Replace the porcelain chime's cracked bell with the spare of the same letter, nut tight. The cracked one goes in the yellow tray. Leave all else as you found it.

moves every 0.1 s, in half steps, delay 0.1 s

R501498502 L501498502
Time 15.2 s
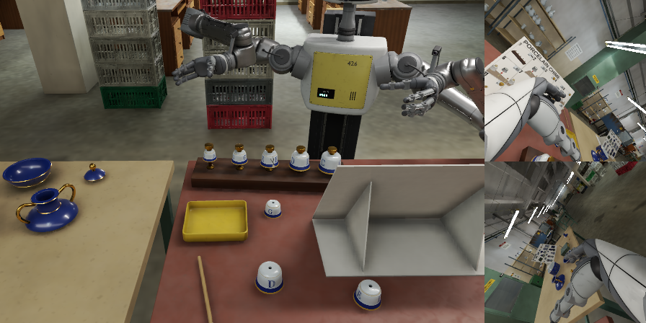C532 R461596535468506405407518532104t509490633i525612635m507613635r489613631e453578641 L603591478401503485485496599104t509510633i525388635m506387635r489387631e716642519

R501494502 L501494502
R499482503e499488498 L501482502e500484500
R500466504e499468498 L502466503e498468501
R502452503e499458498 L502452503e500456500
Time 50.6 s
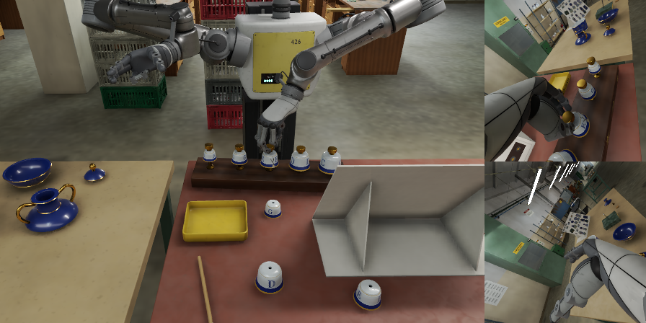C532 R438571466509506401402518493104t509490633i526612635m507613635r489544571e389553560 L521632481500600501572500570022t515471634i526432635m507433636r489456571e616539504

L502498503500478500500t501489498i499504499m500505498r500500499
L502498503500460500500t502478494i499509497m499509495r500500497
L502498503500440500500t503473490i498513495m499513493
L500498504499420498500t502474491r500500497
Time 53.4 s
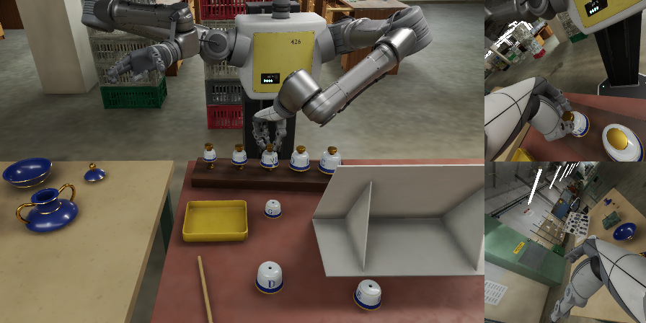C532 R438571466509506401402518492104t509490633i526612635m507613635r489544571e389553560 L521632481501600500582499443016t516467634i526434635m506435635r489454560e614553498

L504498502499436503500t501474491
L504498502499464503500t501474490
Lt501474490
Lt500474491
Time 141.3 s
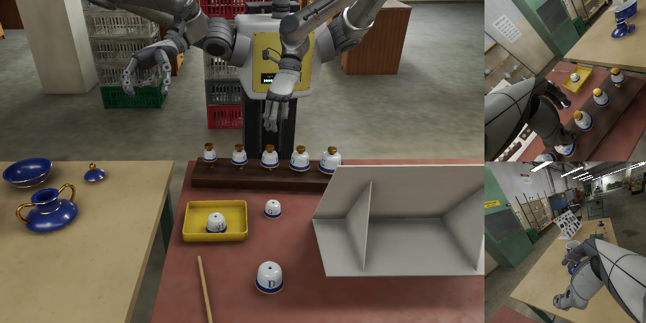C532 R443582464504565424400500495063t512511634i526590635m507591635r489544571e398534550 L527613490500600499537501593058t512487634i526413636m506412635r489456570e609512520

L526462540
L521470532
L516480523
L507490512
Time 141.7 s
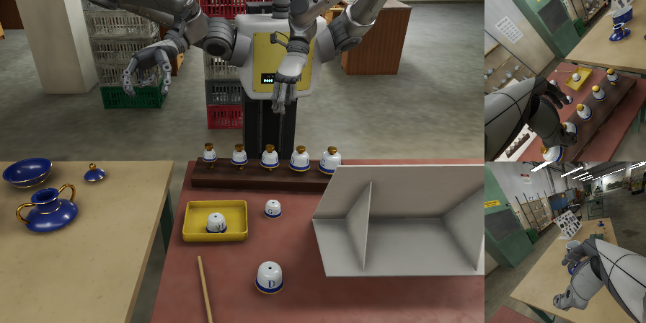C532 R443582464504565424400500495063t512511634i526590635m507591635r489544571e398534550 L532606497500600499537501593060t512487634i526412636m506411635r489456571e615508526

hold
L501500502
hold
hold
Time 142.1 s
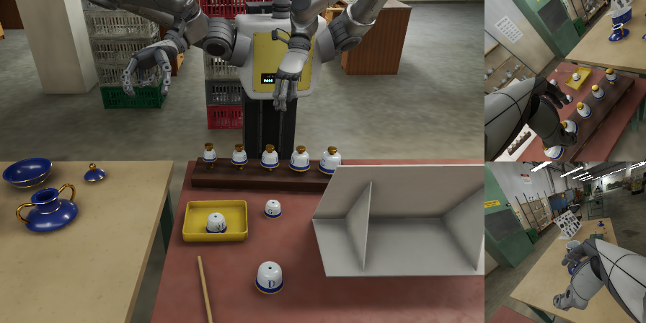C532 R443582464504565424400500495063t512511634i526590635m507591635r489544571e398534550 L532605498500600500537500593060t512487634i526412636m506411635r489456571e615508526

hold
hold
hold
hold
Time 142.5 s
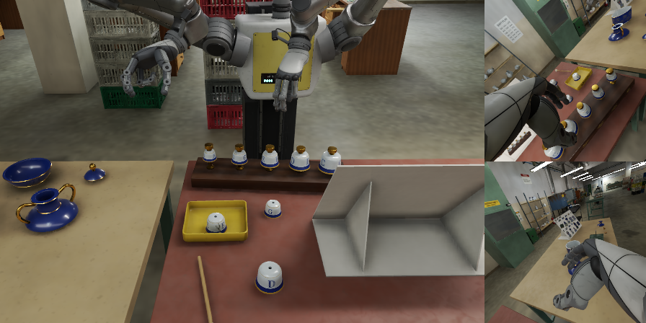C532 R443582464504565424400500495063t512511634i526590635m507591635r489544571e398534550 L532605498500600500537500593060t512487634i526412636m506411635r489456571e615508526

hold
hold
hold
hold
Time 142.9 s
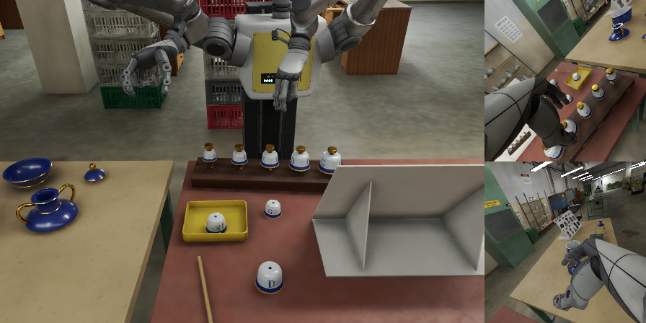C532 R443582464504565424400500495063t512511634i526590635m507591635r489544571e398534550 L532605498500600500537500593060t512487634i526412636m506411635r489456571e615508526

done
